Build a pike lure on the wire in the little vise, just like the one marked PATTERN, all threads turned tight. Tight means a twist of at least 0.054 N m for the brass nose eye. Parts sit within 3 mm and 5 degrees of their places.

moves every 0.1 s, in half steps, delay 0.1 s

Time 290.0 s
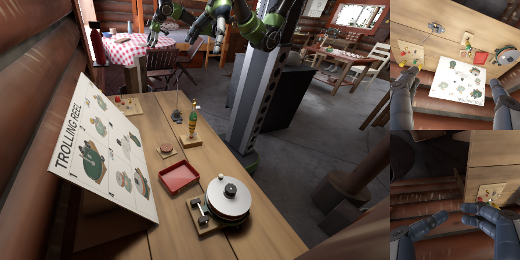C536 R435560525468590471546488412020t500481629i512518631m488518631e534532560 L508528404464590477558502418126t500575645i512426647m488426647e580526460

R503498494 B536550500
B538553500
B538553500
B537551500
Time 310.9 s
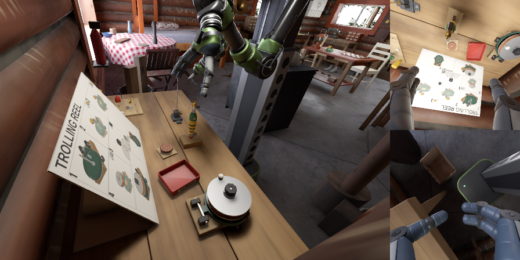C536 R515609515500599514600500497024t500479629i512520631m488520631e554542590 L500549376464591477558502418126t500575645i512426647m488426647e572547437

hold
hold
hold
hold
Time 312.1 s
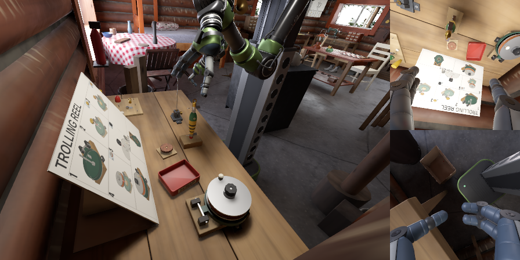C536 R514608516500599513600500496024t500479629i512520631m488520631e555542589 L500548376464590476558502419126t500575645i512426647m488426647e573547437

R449460483493522504500 L562492469499486504500
R427446485491530506500 L589492460497480506500
R407438494490536507500 L609494457497476506500
R394434512493538507500 L623500457496474504500
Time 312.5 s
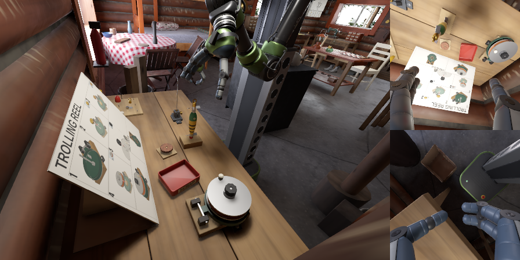C536 R505602513500600509599501483024t500479629i512520631m488520631e559544584 L511547371464589473564503423126t500575645i512426647m488426647e576548437

R390432528494540508500 L630504461497474503500
R391436546499540507500 L632510468499472501500
R395440562500538506500 L633514473500472500500
R402446577503536506500 L633520481501472496500
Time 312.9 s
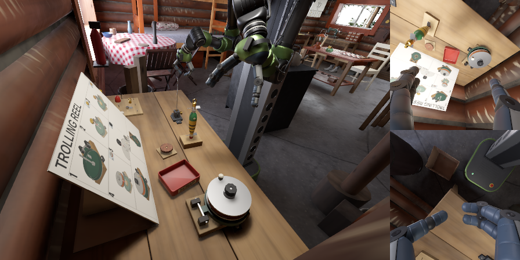C536 R484590519499600506591504459024t500479629i512520631m488520631e564549566 L535549364467588466576504436126t500575645i512426647m488426647e589552441

R409450590504536504500 L632526488503472494500
R420456601507536501500 L632532497506470494500
R430460611507534499500 L632538502507470493500
R443468621510532496500 L629544511510470490500
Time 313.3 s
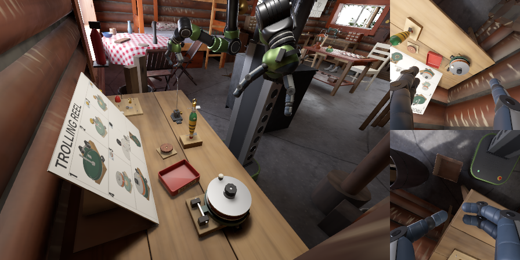C536 R470582534500600508581505441024t500479629i512520631m488520631e559552554 L557554362475590464586503449126t500575645i512426647m488426647e598553447

R454474627510532493500 L626548516513472490500
R467482631511530489500 L620554525516472490500
R478486634510530485500 L614556530516474490500
R489494637510528482500 L600554533516476490500
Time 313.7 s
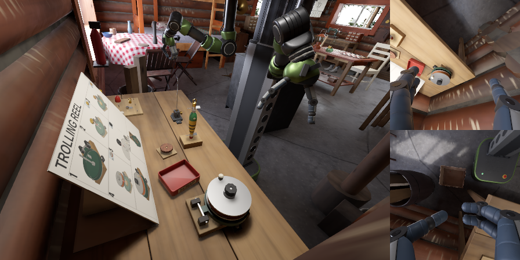C536 R463578556507599512569504428024t500479629i512520631m488520631e551553548 L578563365485594468593502464126t500575645i512426647m488426647e604554455

R501500637509526477500 L582548532514480492500
R515506637507524473500 L559536526510486493500
R526512635504524470500 L539524520507490496500
R537520629500522466500 L523512511
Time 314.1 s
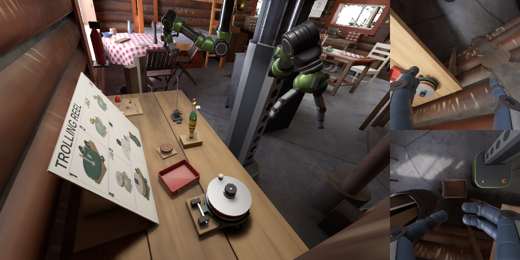C536 R464579576521597513559498419024t500479629i512520631m488520631e544554546 L588569370491596473596501472126t500575645i512426647m488426647e606553461

R544526622499520465500
R549528606496516465500
R549526587495512469500
R542520560495508475500
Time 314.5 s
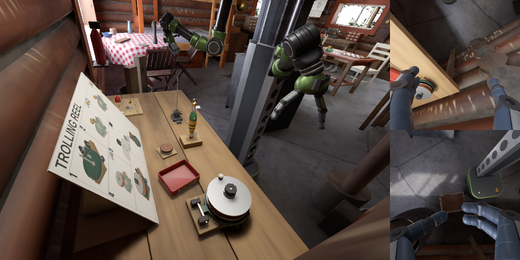C536 R472583597543590507547485413024t500479629i512520631m488520631e535553549 L590570371492596474597501474126t500575645i512426647m488426647e607553462

R529514538496504484500
R517508520499502490500
R508504509
hold
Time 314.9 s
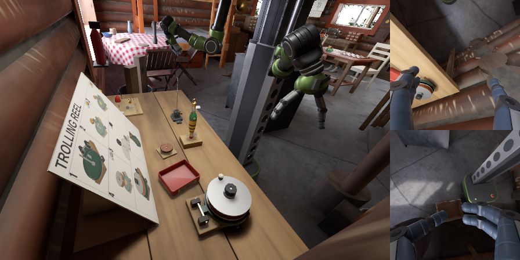C536 R476585602550587505544480412024t500479629i512520631m488520631e533553551 L590570371492596474597501474126t500575645i512426647m488426647e607553462

R503500500500500500500
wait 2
L503502500
R501504501 L503506500
R501512501e500514500 L503514500e500514497
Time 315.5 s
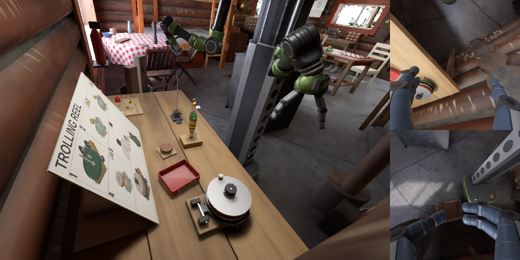C536 R476585602550587505544480412024t500479629i512520631m488520631e533553551 L590571371492596474597501474126t500575645i512426647m488426647e607553462

R503522500e500524500 L501520501e499524496
R503530500e500534500 L501530501e499534496
R503536500e500540500 L501536501e499540496
R501544501e500546500 L503546500e500546497
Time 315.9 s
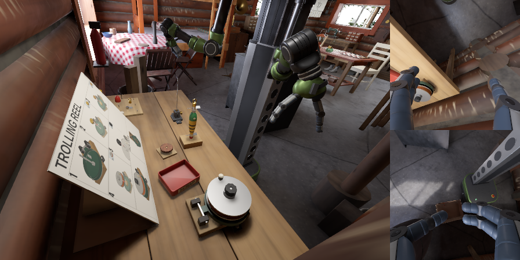C536 R476590602550587505544480412024t500479629i512520631m488520631e533558551 L590575371492596474597501474126t500575645i512426647m488426647e607558462

R501552501e500552500 L503552500e499552499
R501558501e501554499 L503560500e500554500
R503566500e504556499 L503566500e501554504
R503562500e503554500 L501562501e501554501
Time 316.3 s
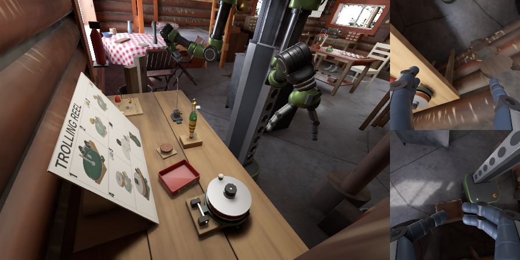C536 R476598602550587505544480412024t500479629i512520631m488520631e533564551 L590584371492596474597501474126t500575645i512426647m488426647e607564462

R503558500e501554499 L501558501e501554501
R501554501e500554500 L501554501500500500500e499554499
R501552501e500554500 L503554500e499554499
R503552500e500554500 L503554500e499554499
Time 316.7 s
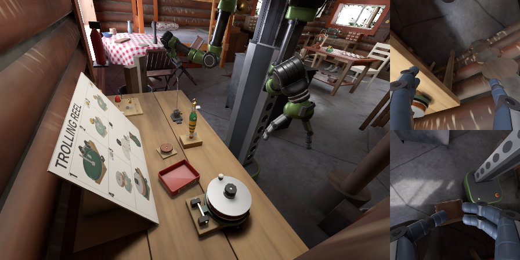C536 R476608602550587505544480412024t500479629i512520631m488520631e533573551 L590594371492596474597501474126t500575645i512426647m488426647e607574463

R503554500e500554500 L503554500e499554499
R503556500e501554499 L501556501e500554500
R500554500e500554500 L501554501e499554499
R500550500e500554500 L501550501e500554497
